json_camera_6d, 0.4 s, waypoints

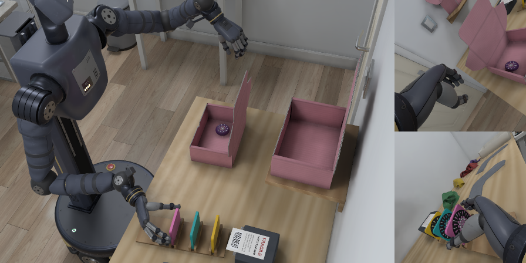R -78 286 1416, 96 26 -4, -22 74 -64, 96, tips 15 -12 123, 21 106 124, 4 106 125, -13 107 121, -28 104 102. L 134 -293 1700, 26 65 72, -68 -41 61, 30, tips 15 -24 125, 21 -69 125, 4 -69 125, -12 -69 121, -27 -71 109. Base. Camera 1313, -6 -67 -74
{"right": {"position": [-0.078, 0.286, 1.416], "rotation": [0.139, -0.624, -0.769, -0.224, 0.736, -0.639], "gripper": 0.096, "thumb": [0.015, -0.012, 0.123], "index": [0.021, 0.106, 0.124], "middle": [0.004, 0.106, 0.125], "ring": [-0.013, 0.107, 0.121], "little": [-0.028, 0.104, 0.102]}, "left": {"position": [0.134, -0.293, 1.700], "rotation": [-0.686, 0.646, -0.335, -0.681, -0.406, 0.610], "gripper": 0.030, "thumb": [0.015, -0.024, 0.125], "index": [0.021, -0.069, 0.125], "middle": [0.004, -0.069, 0.125], "ring": [-0.012, -0.069, 0.121], "little": [-0.027, -0.071, 0.109]}, "base": [0.000, 0.000, 0.000]}

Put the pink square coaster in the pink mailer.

{"right": {"position": [-0.074, 0.286, 1.416], "rotation": [0.143, -0.629, -0.764, -0.217, 0.733, -0.644], "gripper": 0.096, "thumb": [0.016, -0.012, 0.123], "index": [0.021, 0.105, 0.124], "middle": [0.004, 0.106, 0.125], "ring": [-0.013, 0.107, 0.121], "little": [-0.028, 0.104, 0.102]}, "left": {"position": [0.133, -0.294, 1.699], "rotation": [-0.686, 0.646, -0.335, -0.680, -0.405, 0.610], "gripper": 0.030, "thumb": [0.015, -0.024, 0.125], "index": [0.021, -0.069, 0.125], "middle": [0.004, -0.069, 0.125], "ring": [-0.012, -0.069, 0.121], "little": [-0.027, -0.072, 0.109]}, "base": [0.000, 0.000, -0.001]}
